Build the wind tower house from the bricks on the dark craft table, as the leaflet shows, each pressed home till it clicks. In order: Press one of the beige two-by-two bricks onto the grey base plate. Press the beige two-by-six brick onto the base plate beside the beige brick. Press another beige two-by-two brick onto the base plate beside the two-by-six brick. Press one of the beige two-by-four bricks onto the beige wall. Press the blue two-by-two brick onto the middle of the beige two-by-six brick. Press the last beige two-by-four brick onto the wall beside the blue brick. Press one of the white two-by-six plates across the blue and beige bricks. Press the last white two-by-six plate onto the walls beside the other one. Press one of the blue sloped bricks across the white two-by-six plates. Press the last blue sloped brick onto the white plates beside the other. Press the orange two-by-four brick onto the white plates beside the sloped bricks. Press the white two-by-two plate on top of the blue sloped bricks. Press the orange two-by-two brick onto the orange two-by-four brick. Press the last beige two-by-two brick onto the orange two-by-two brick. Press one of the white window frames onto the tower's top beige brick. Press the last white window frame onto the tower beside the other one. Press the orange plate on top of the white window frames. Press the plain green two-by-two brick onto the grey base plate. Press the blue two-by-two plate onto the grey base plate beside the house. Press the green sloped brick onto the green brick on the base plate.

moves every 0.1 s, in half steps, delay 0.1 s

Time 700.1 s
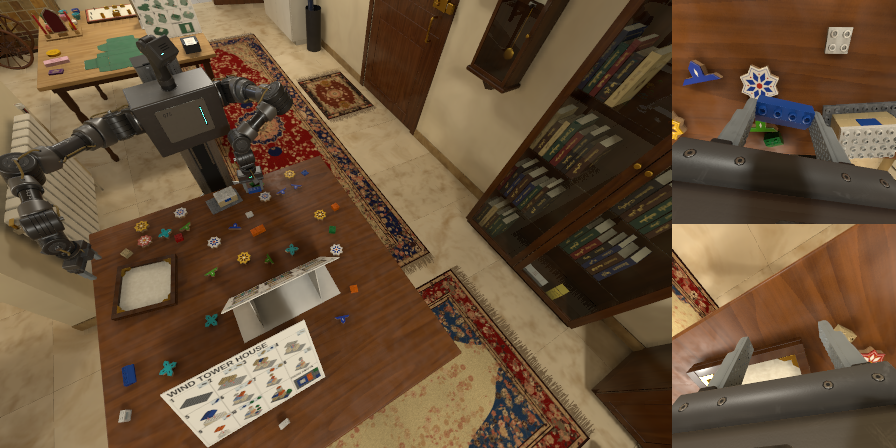C556 R274771368500600500476500597081e248684422 L411771478501600500404501473062e454674520

L440496503500574500500
L438496503500572500500
L438496503500572502500
L438496503500572502500
L440498503500572502500
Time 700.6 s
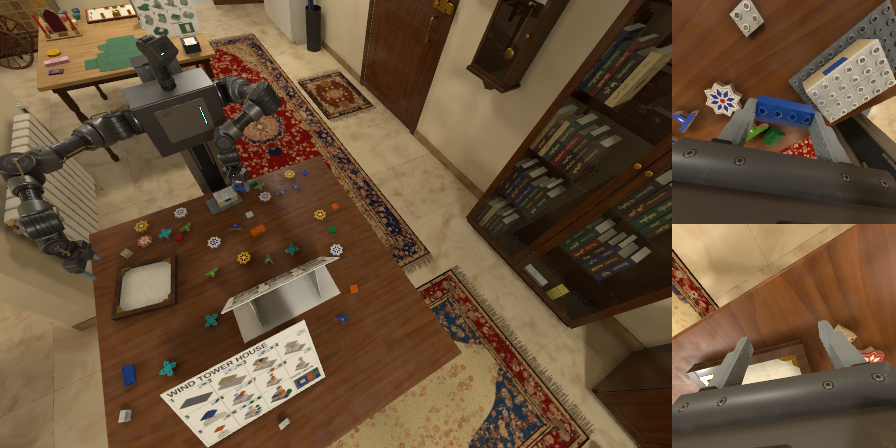C556 R273771368500600500476500597081e248684422 L395770478500600500406500535062e443670513

L444500505500570500500
L452502503500564500500e415484456
L468514501500542500500e427494460
L482524502500520502500
L494520502
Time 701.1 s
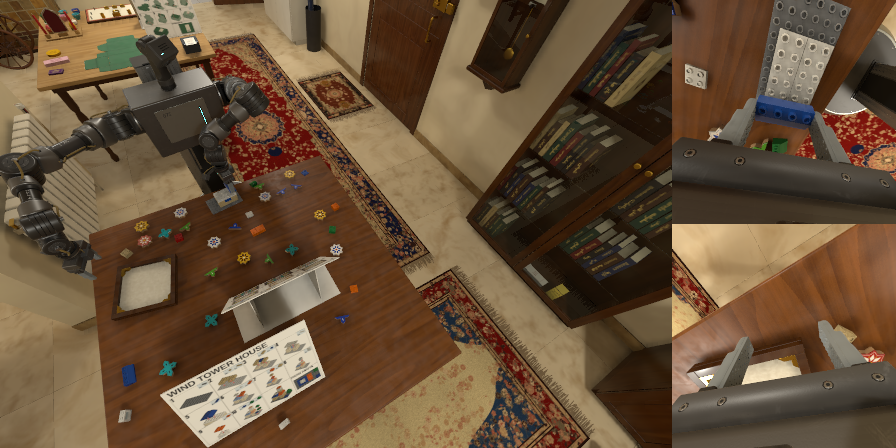C556 R273771368500600500476500597081e248684422 L383769478500600500437500578062e433667506

L502510500
L504504500498500500500
hold
hold
hold
